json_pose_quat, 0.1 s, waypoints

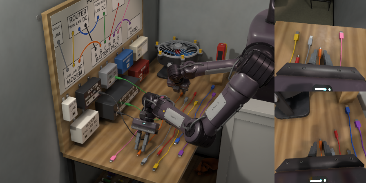R 501 -338 29, 0 -58 -82, -100 0 0, 21. L 502 193 29, 0 58 -82, 100 -1 0, 21. Base. Camera -55 1396 1085, 37 -78 -50, -91 -42 -1
{"right": {"position": [0.501, -0.338, 0.029], "rotation": [0.215, 0.673, -0.675, 0.214], "gripper": 0.021}, "left": {"position": [0.502, 0.193, 0.029], "rotation": [0.214, -0.676, -0.672, -0.214], "gripper": 0.021}, "base": [0.000, 0.000, 0.000]}

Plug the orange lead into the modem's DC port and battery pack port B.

{"right": {"position": [0.501, -0.338, 0.017], "rotation": [0.214, 0.673, -0.675, 0.214]}, "left": {"position": [0.502, 0.192, 0.018], "rotation": [0.214, -0.678, -0.670, -0.216]}}
